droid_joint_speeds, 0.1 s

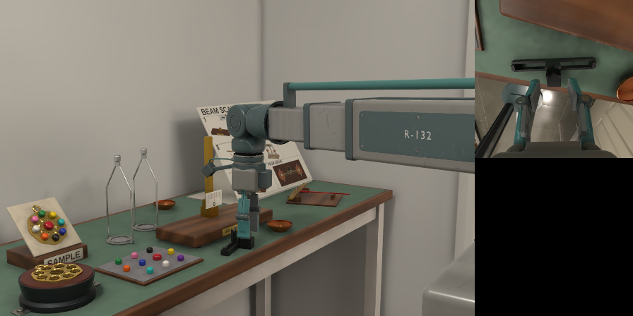R joints 19 88 85 90 0 -88 -33, 652 -202 43, 0 0 -100, 26 -97 0, 44. Torso joints 626. Base. Camera -23 765 385, 58 -80 -16, -81 -59 0

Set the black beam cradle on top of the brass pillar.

[0.00, -0.08, 0.003, 0.003, 0.00, 0.08, 0.00, 0.54, 0.000, 0.000, 0.000, 0.00]
